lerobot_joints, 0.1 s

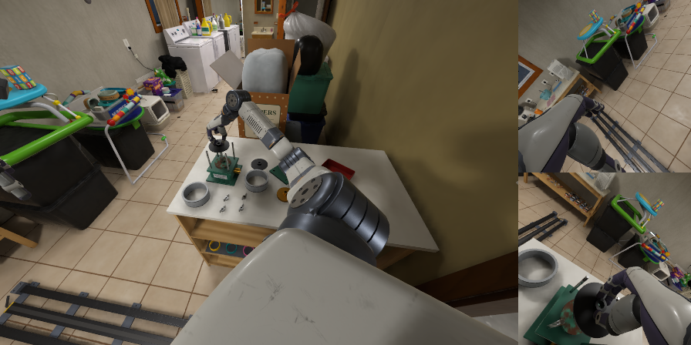R joints 31 50 4 78 61 -83 -29, 580 -518 201, 1 0 -100, 95 32 0, 15, tips 16 32 124, 24 63 125, 6 61 125, -10 43 56, -22 42 51. L joints 93 12 -67 83 55 -98 61, 625 -5 405, 0 0 -100, -100 0 0, 96, tips 15 12 123, 21 -106 124, 4 -106 125, -13 -107 122, -28 -104 102. Torso joints 788. Base. Head -58 46. Camera 92 -69 661, 37 -60 -72, -85 -52 0
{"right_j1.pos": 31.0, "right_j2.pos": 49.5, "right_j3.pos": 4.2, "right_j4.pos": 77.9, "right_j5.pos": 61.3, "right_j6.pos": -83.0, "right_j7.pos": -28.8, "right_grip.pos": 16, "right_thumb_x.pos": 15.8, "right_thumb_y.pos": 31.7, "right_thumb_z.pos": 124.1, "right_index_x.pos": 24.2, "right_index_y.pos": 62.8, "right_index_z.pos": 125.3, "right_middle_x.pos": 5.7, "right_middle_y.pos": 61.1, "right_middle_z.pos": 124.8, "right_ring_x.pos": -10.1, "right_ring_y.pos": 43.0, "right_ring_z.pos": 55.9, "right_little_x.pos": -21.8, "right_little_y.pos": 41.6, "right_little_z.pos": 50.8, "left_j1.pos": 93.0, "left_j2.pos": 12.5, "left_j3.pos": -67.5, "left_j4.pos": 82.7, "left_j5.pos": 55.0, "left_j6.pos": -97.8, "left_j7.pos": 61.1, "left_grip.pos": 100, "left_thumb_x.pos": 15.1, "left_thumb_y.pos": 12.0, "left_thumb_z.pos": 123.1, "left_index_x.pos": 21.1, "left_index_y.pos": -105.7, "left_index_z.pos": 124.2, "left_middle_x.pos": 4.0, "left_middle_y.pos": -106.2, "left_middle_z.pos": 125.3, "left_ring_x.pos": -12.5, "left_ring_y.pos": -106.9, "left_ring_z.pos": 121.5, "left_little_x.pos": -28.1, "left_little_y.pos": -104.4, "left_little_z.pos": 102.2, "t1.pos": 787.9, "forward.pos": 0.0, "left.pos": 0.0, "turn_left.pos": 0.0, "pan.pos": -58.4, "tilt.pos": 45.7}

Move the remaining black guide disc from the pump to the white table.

{"right_j1.pos": 30.9, "right_j2.pos": 50.8, "right_j3.pos": 5.1, "right_j4.pos": 80.6, "right_j5.pos": 62.3, "right_j6.pos": -85.3, "right_j7.pos": -26.9, "right_grip.pos": 0, "right_thumb_x.pos": 17.4, "right_thumb_y.pos": 46.3, "right_thumb_z.pos": 119.3, "right_index_x.pos": 22.9, "right_index_y.pos": 54.4, "right_index_z.pos": 122.5, "right_middle_x.pos": 5.5, "right_middle_y.pos": 55.1, "right_middle_z.pos": 122.6, "right_ring_x.pos": -10.2, "right_ring_y.pos": 43.3, "right_ring_z.pos": 55.7, "right_little_x.pos": -21.4, "right_little_y.pos": 41.6, "right_little_z.pos": 50.7, "left_j1.pos": 93.0, "left_j2.pos": 12.5, "left_j3.pos": -67.5, "left_j4.pos": 82.8, "left_j5.pos": 55.0, "left_j6.pos": -97.8, "left_j7.pos": 61.1, "left_grip.pos": 100, "left_thumb_x.pos": 15.1, "left_thumb_y.pos": 12.0, "left_thumb_z.pos": 123.1, "left_index_x.pos": 21.1, "left_index_y.pos": -105.7, "left_index_z.pos": 124.2, "left_middle_x.pos": 4.0, "left_middle_y.pos": -106.2, "left_middle_z.pos": 125.3, "left_ring_x.pos": -12.5, "left_ring_y.pos": -106.9, "left_ring_z.pos": 121.5, "left_little_x.pos": -28.1, "left_little_y.pos": -104.4, "left_little_z.pos": 102.2, "t1.pos": 787.9, "forward.pos": -0.1, "left.pos": 0.0, "turn_left.pos": 0.0, "pan.pos": -58.4, "tilt.pos": 45.7}
